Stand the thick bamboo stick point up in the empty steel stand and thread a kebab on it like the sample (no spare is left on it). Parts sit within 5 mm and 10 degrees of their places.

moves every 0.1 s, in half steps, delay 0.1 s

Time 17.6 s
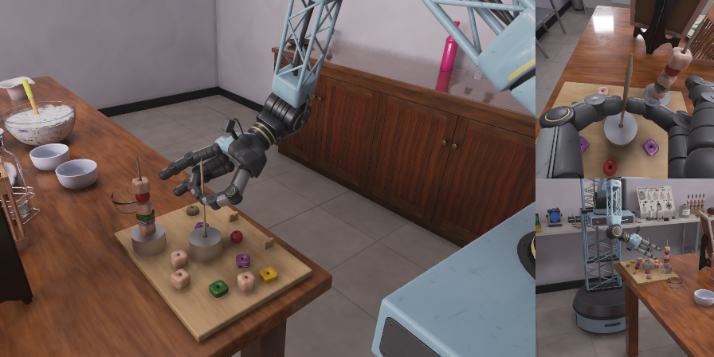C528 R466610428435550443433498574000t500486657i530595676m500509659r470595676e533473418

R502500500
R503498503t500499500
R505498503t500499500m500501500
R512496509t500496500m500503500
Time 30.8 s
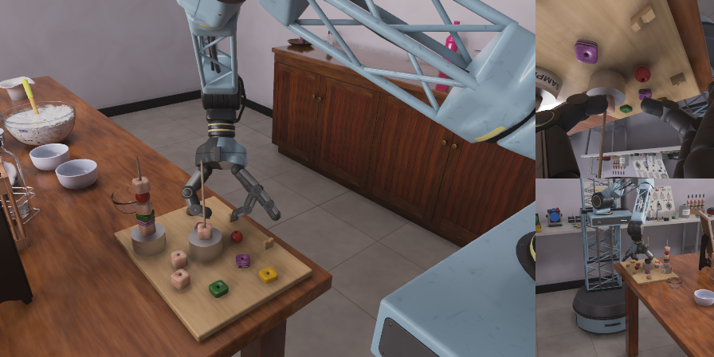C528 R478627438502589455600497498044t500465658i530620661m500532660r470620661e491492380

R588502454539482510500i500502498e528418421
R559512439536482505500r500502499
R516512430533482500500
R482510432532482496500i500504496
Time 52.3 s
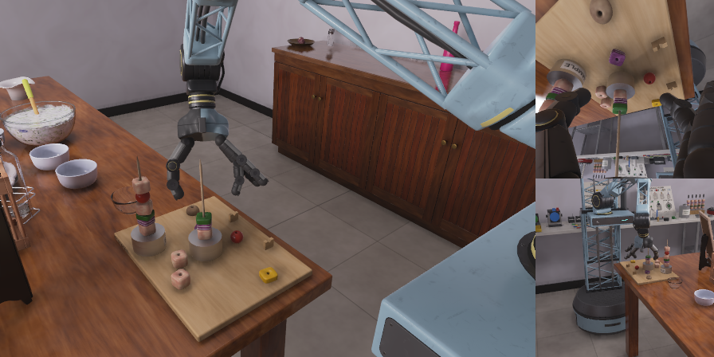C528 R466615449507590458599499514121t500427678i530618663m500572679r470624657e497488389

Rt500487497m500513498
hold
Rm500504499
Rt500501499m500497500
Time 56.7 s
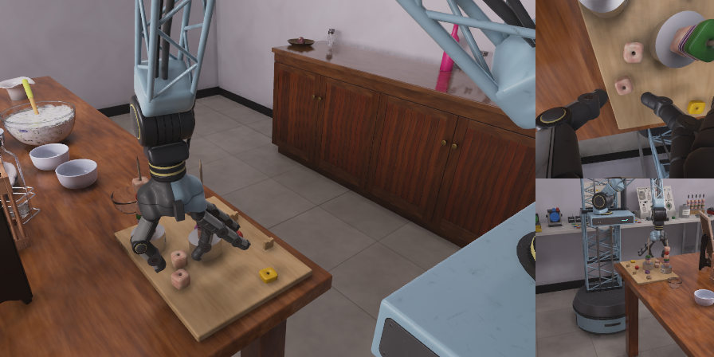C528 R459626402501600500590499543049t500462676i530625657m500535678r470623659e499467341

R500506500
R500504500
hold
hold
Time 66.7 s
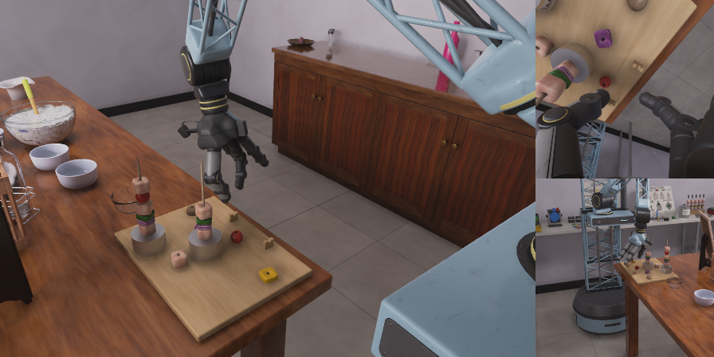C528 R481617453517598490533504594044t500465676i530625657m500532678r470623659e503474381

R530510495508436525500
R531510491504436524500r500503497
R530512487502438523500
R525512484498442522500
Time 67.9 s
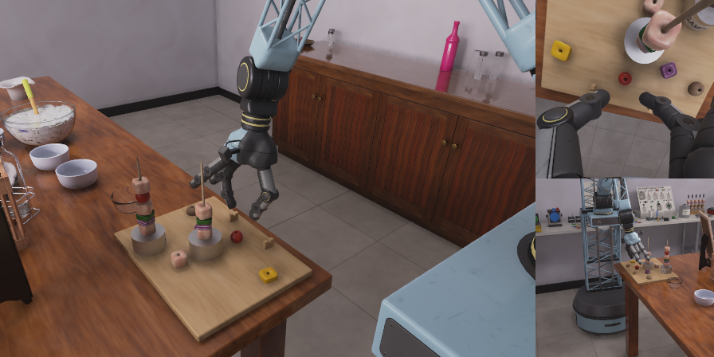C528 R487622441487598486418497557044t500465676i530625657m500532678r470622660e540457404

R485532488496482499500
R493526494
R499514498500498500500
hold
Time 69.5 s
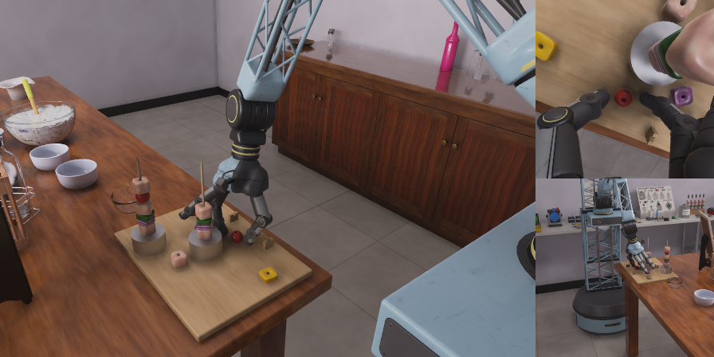C528 R484637438489598482411499546044t500465676i530625657m500532678r470622660e533469413

R500500500
hold
Rt500502500m500499500r500503497
Rt500505500m500495500
Rt500508500m500492500
Rt500511500m500489500
Rt500512500m500488500
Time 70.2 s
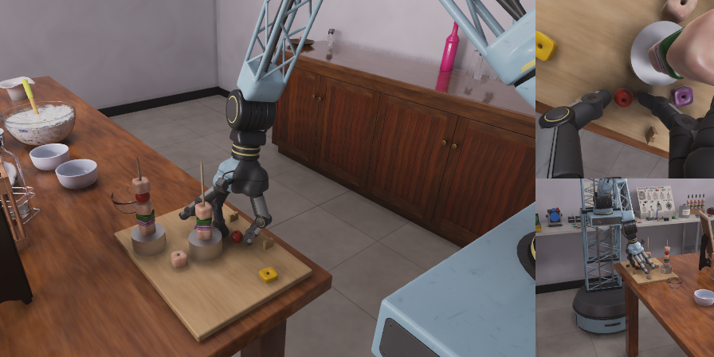C528 R484637438489598482411499546036t500469676i530625657m500529678r470621661e533469413

Rt500502500i500499501m500498500
Rt500503499i500496504m500494498r500501499
Rt500503498i500493506m500493497r500497503
R500498500t500506498i500492507m500491497r500494504
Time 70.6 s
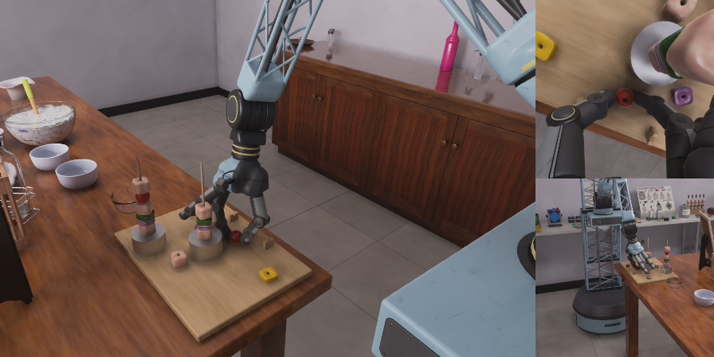C528 R484637438489598482411499546025t500475676i530624657m500523678r470620661e533469413

R500486500500500502500i500491507r500494504
R500470502500498502500r500494504
R501442504501488504500i500496503r500492505
R500416508500474506500i500496503r500492505
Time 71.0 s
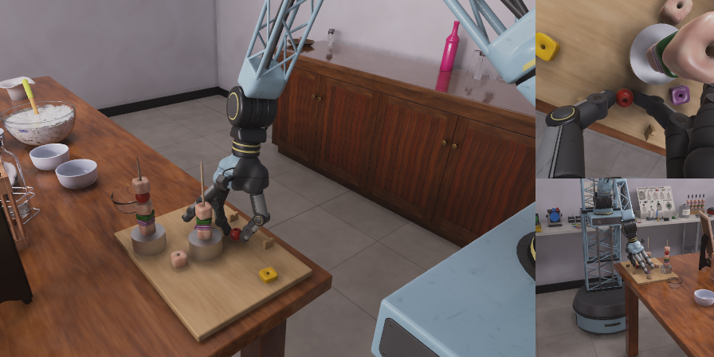C528 R484635439488598482411498546023t500476676i530613666m500522678r470613666e535467413

R497396514502456509500i500496503r500492505
R491390518501442511500i500498501r500492504
R477384517500434508500
R465378516500432502500e520470472
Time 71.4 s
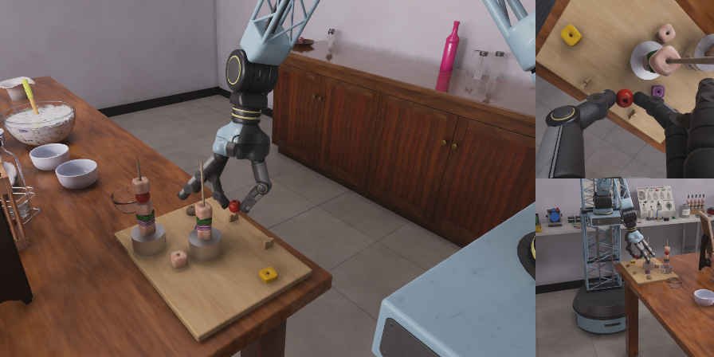C528 R483615441488597481402492519023t500476676i530610669m500522678r470604672e545457408

R452376509502430499500i500498501e500476467
R445380498503430497500i500496503
R446392484501432494500
R451408475501434494500
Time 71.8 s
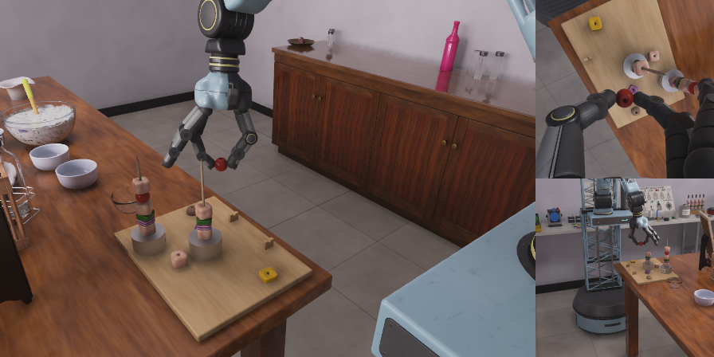C528 R475591442497598478405491471023t500476676i530608670m500522678r470600673e548451402

R457432460504440493500i500501499
R466452454504448493500
R478470457503462495500
R487484472501478496500i500499500r500500501
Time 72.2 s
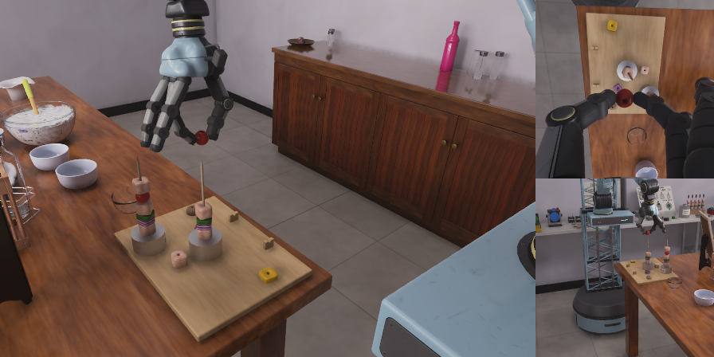C528 R466575435510598483425496434023t500476676i530607671m500522678r470600673e545449396

R495494486500490498500i500497502
R497500495
Ri500496502
Ri500499501
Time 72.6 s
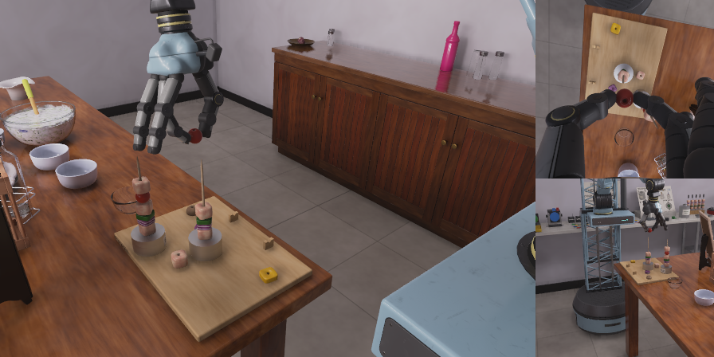C528 R465573432514598485432498426023t500476676i530606671m500522678r470601674e544449394

R502500500
R505504495i500499500r500500499
R511510490i500502499
R513514489
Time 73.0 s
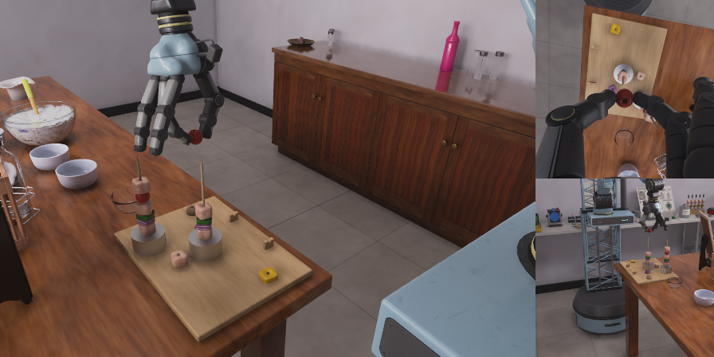C528 R465574431514598485432498427023t500476676i530603673m500522678r470600674e544449394

R513516491i500500499
R508522494i500503498
R505528497
R500530500i500499500r500500501
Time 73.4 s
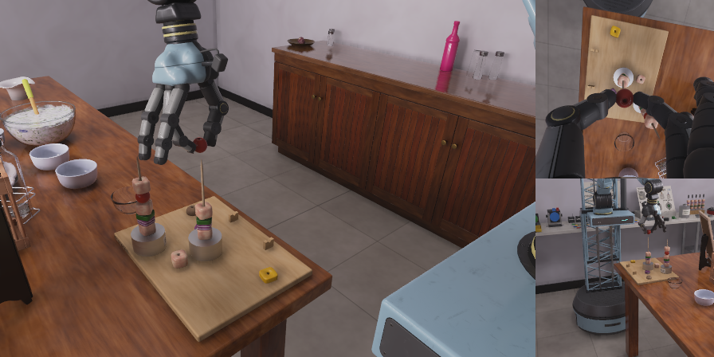C528 R467578429514598485432498427023t500476676i530606671m500522678r470600673e544448394

R500528500i500499501
R500530498
R500538498501500502500i500498501
R500552498506500508500i500502498
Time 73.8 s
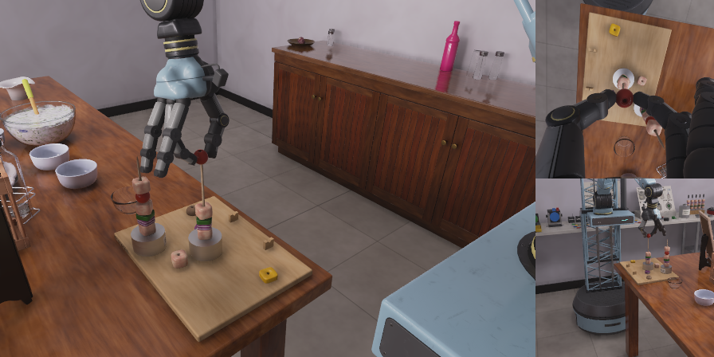C528 R467584429514598485432498427023t500476676i530608671m500522678r470601674e542450396

R501562496511500513500
R502566492514500516500i500500499r500500499
R502566492514500516500i500496502
R501560494513500514500i500494503
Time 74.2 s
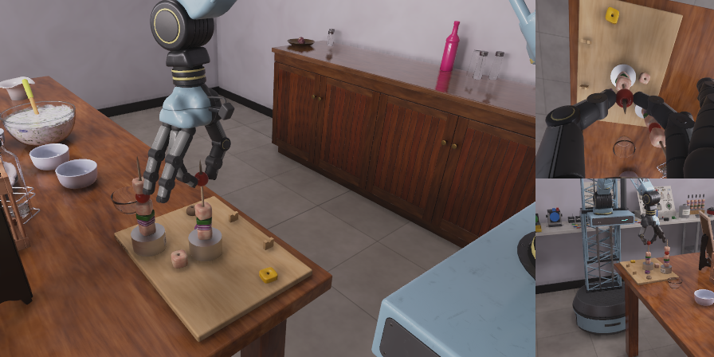C528 R467597428505600492432498426023t500476676i530607670m500522678r470600674e541451396

R503548497510500511500i500494503
R500534498506500508500
R500524498505500505500
R500512500
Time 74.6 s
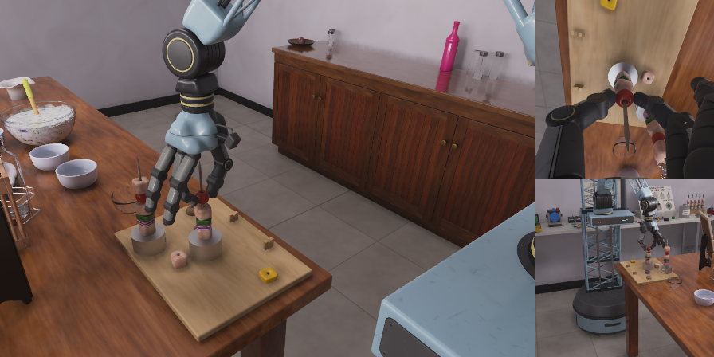C528 R467606428499600498432498427023t500476676i530601673m500522678r470600673e539452396

hold
hold
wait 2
R500500500t500503499m500496499
R500502500t500501500m500499500
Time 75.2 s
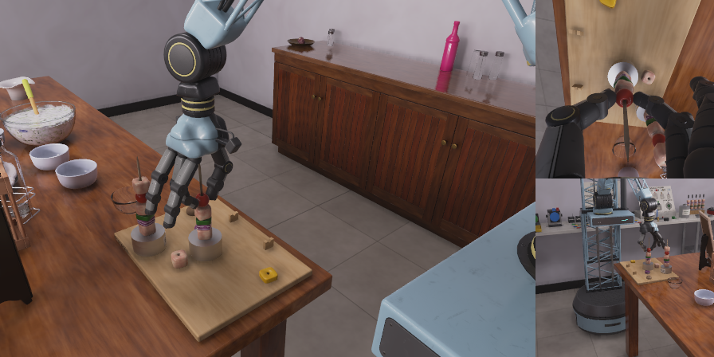C528 R467607428498600499432498426023t500476676i530600673m500522678r470600673e539453396

Rt500499500m500501500
R502500499
Rt500498500m500501500
R505498497m500501500
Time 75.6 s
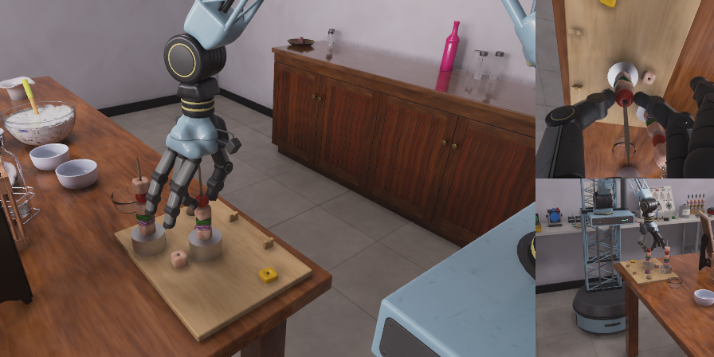C528 R468608428498600499432498426026t500475676i530600673m500524678r470600673e539453396

R508498494t500494500i500502499m500505500r500502499
R513496489t500492500i500513493m500508500r500512493
R519490482500496500500t500490500i500518489m500510500r500518489
R523488481500490498500i500518488r500518488
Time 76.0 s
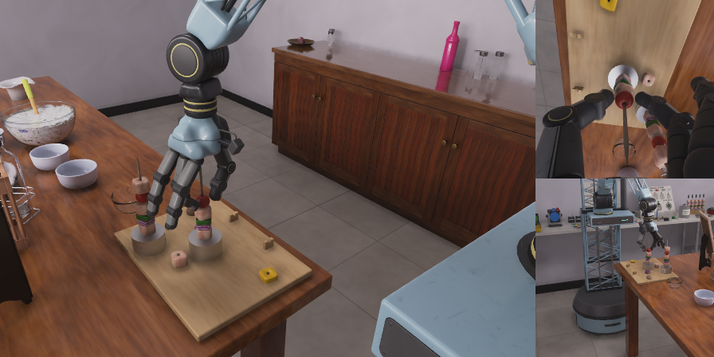C528 R469607427498600499432498426034t500470676i530603672m500527678r470603672e539452395

R508492494501482496500i500512490r500513490
R487500511501476494500i500508493r500508494
R463506526502470492500r500505496
R451506529502464492500i500503497
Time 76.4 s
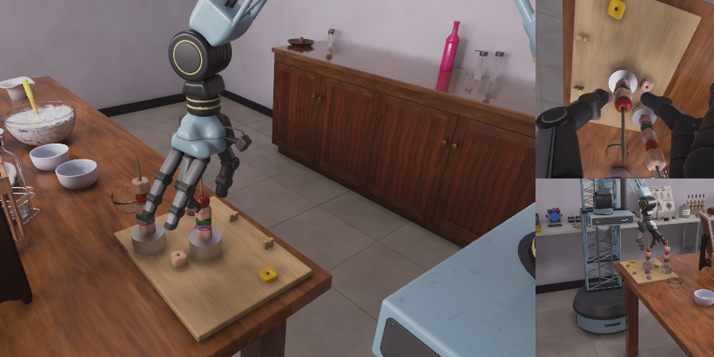C528 R471606425500600500441500419048t500463676i530621660m500534678r470622659e541451395

R448506518504462493500
R450508502504462493500i500501499r500502498
R453514482506462493500r500504496
R456522468506462493500i500501500
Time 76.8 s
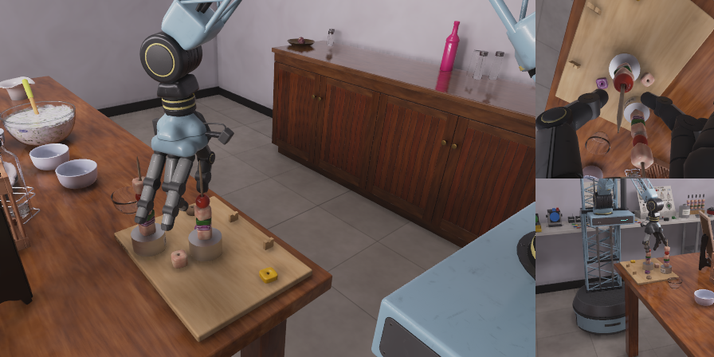C528 R461607429506600502464504407048t500463676i530624657m500535678r470621660e534457399

R466534456506464493500
R476542448506464493500r500504496
R491546452502464490500
R501546465499468489500r500503497
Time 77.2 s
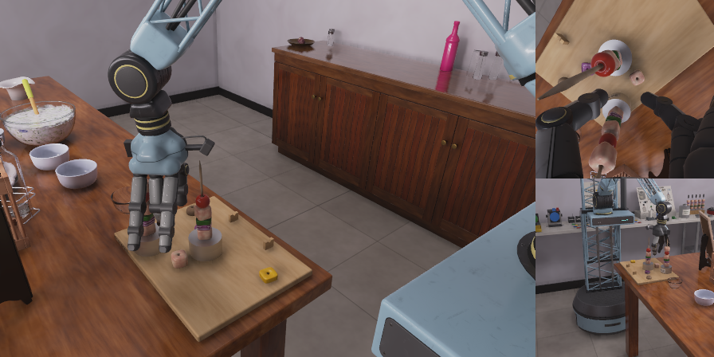C528 R454613421510599508490509401048t500463676i530625656m500535678r470622659e525462396

R507548481496476493500e471530507
R506550491495486495500
R505540497
R502526500
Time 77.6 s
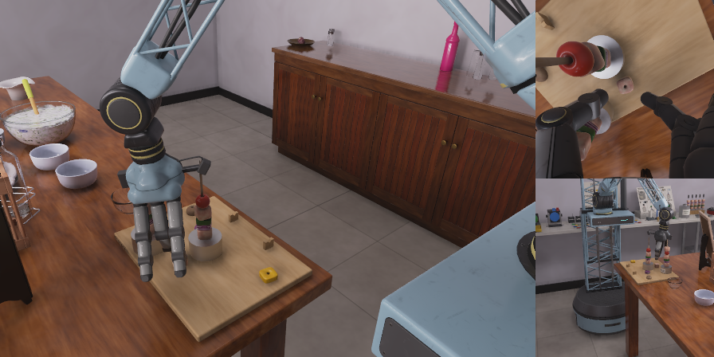C528 R454623416514599508508507401048t500463676i530625657m500535678r470621660e518468397

R502510500500500500500
R500502498r500503497
R500500500
hold
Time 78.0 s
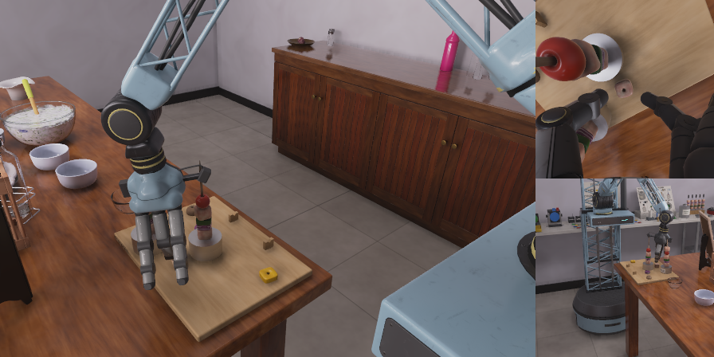C528 R454627416515599508509507401048t500463676i530625657m500535678r470621661e517470398

R500502500r500503497
R500510500
R500520500
R500530500r500503497
R500534500
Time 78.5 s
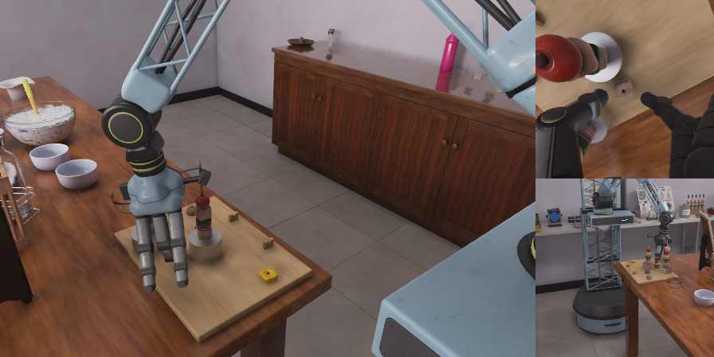C528 R454629416515599508509507401048t500463676i530625657m500535678r470619662e516471398

R500534500r500503497
R500528500r500506494
R502518500r500507494
R502510500
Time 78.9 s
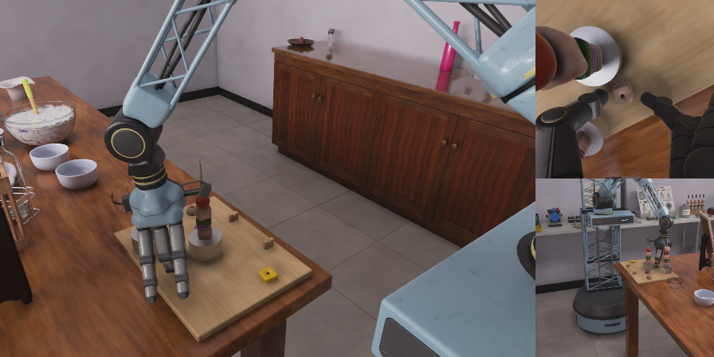C528 R454636416515599508509507401048t500463676i530625657m500535678r470618663e513475399

hold
hold
hold
Rt500504500m500496500
Rt500507500m500493500
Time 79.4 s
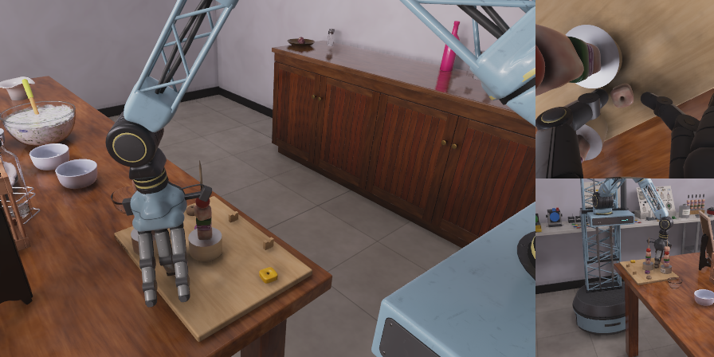C528 R455637416515599508509507401048t500463676i530625657m500535678r470624657e512476399

Rt500511500m500489500
Rt500512500m500488500
Rt500512500m500488500
Rt500502499m500497499
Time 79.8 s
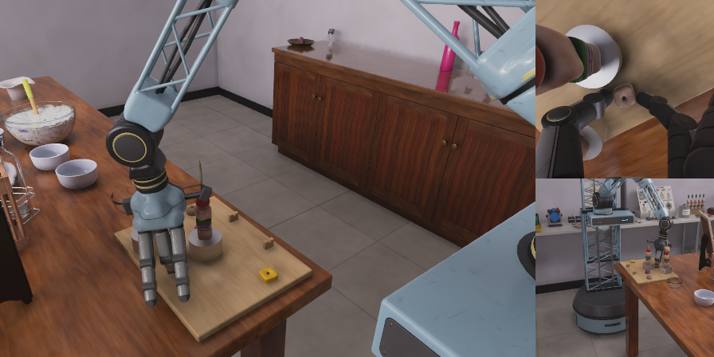C528 R455637416515599508509507401031t500471676i530625657m500526679r470624657e512476399

Rt500503498i500496504m500492497r500496503
Ri500492507m500492496r500492506
R500494500t500507498i500491508m500489497r500491508
R500480500t500508498i500492507r500494504
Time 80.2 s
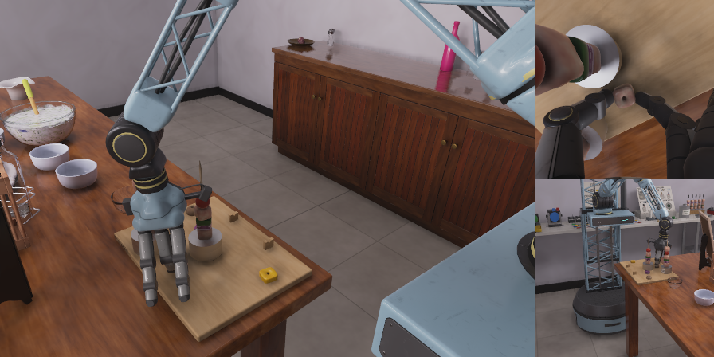C528 R454637416515599508509507401029t500472676i530622660m500524678r470619662e512476400

R500456498i500493505r500498502
R500428494501500502500
R500400492503498503500r500494504
R502378492503496503500i500501499r500496503
